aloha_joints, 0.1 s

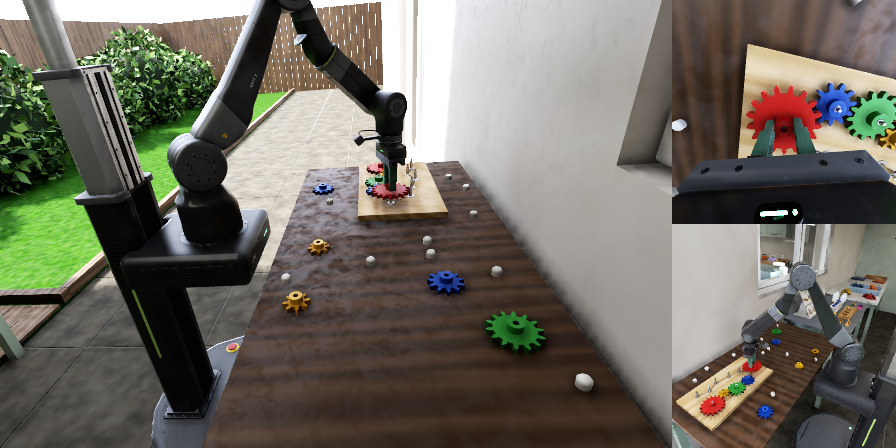R joints -31 45 88 0 47 15, 522 205 80, 0 0 -100, -28 96 0, 26. Torso joints 462. Base. Camera 441 -816 490, -8 89 -46, 100 4 -8
[-0.546, 0.792, 1.530, 0.001, 0.820, 0.265, 0.24, 0.462, 0.000, 0.000, 0.000]

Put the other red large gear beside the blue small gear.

[-0.545, 0.820, 1.533, 0.001, 0.788, 0.264, 0.00, 0.462, 0.000, 0.000, 0.000]
